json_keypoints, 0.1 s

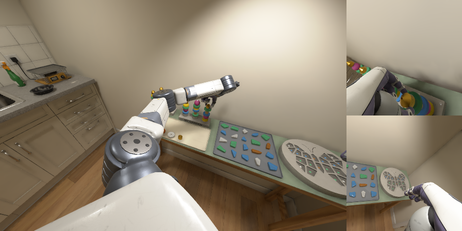R 477 31 424, 0 0 -100, 100 0 0, 96, tips 15 -12 123, 21 106 124, 4 106 125, -13 107 122, -28 104 102. L 591 534 165, 1 -1 -100, -2 -100 0, 16, tips 15 -25 124, 15 -66 125, 7 -45 69, -10 -42 62, -22 -40 56. Base. Head 63 40. Camera 89 76 609, 35 68 -64, 89 -46 0
{"right": {"points": [477.2, 30.8, 543.6, 419.1, 30.8, 423.7, 535.1, 30.7, 423.6], "thumb": [14.9, -12.0, 123.1], "index": [21.1, 105.6, 124.2], "middle": [3.9, 106.3, 125.3], "ring": [-12.5, 106.7, 121.6], "little": [-28.1, 104.4, 102.2]}, "left": {"points": [590.0, 534.7, 284.8, 590.3, 516.0, 164.9, 591.0, 552.1, 164.7], "thumb": [14.8, -24.7, 123.8], "index": [15.5, -66.5, 125.5], "middle": [6.9, -45.1, 68.9], "ring": [-9.7, -42.2, 62.0], "little": [-21.7, -40.2, 56.5]}, "base": [0.0, 0.0, 0.000], "head": [1.094, 0.694]}

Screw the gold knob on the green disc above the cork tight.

{"right": {"points": [477.3, 30.8, 543.5, 419.2, 30.8, 423.5, 535.2, 30.7, 423.4]}, "left": {"points": [590.2, 534.5, 285.1, 590.7, 523.9, 165.1, 591.1, 543.9, 165.0], "thumb": [16.8, -40.7, 120.8], "index": [17.5, -50.5, 121.5], "middle": [6.8, -45.1, 68.3], "little": [-21.4, -40.2, 56.6]}, "base": [-0.1, -0.2, 0.000], "head": [1.092, 0.693]}
